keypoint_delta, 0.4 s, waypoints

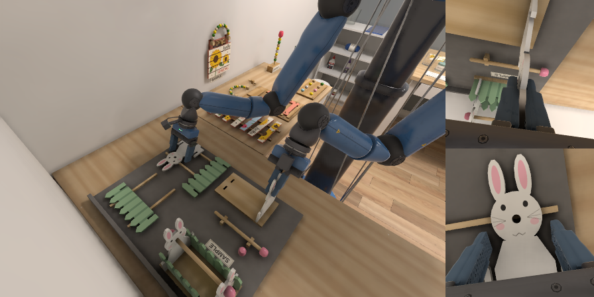R -136 610 580, -24 93 -27, -76 0 65, 78. L 167 496 342, -35 84 -42, 76 0 -65, 10. Base. Camera 1438, 4 70 71, 100 -5 0

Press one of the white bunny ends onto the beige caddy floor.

R499501500471499525530500474 L500500500519501483480501517 B500500500
